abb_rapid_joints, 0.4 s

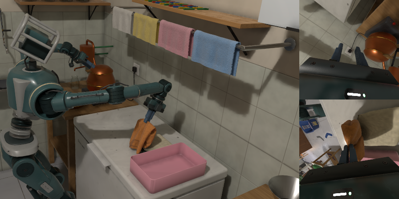R joints 105 33 -115 47 -65 113 -78, 517 -352 182, -45 0 -89, 89 -2 -45, 5. L joints 144 79 -122 130 -105 65 -104, 464 299 295, 76 -8 -65, -19 92 -33, 38. Torso joints 390. Base. Camera -292 -1583 927, 51 77 -39, 85 -52 8
T_ROB_R: MoveAbsJ [105.1,33.5,-115.0,46.6,-64.7,113.2,-78.1], vmax, fine, tool0;
T_ROB_R: g_MoveTo 4.6;
T_ROB_L: MoveAbsJ [144.0,78.9,-122.2,130.3,-105.4,64.9,-104.5], vmax, fine, tool0;
T_ROB_L: g_MoveTo 38.4;
Set_torso [390.0];
Set_base [0.0,0.0,0.0];

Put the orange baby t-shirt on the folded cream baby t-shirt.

T_ROB_R: MoveAbsJ [102.6,29.4,-114.6,38.7,-66.6,109.9,-82.1], vmax, fine, tool0;
T_ROB_R: g_MoveTo 6.7;
